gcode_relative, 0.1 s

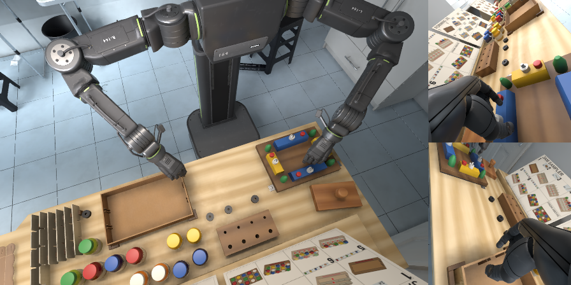R 400 -334 74, 0 0 -100, 78 63 0, 19, tips 13 17 104, 13 62 106, 5 36 62, -8 34 56, -18 33 50. L 503 141 58, 0 1 -100, -50 87 1, 20, tips 13 -17 104, 13 -62 105, 6 -37 62, -8 -34 55, -18 -33 50. Base. Camera 695 -289 845, -42 14 -90, 33 94 -1

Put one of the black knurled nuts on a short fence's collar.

T1 G91 G1 X0.1 Y-0.3 Z-0.2 A0.0 B0.0 C0.0 S18.9
T2 G91 G1 X6.1 Y-21.8 Z-3.0 A0.0 B0.0 C3.5 S19.1
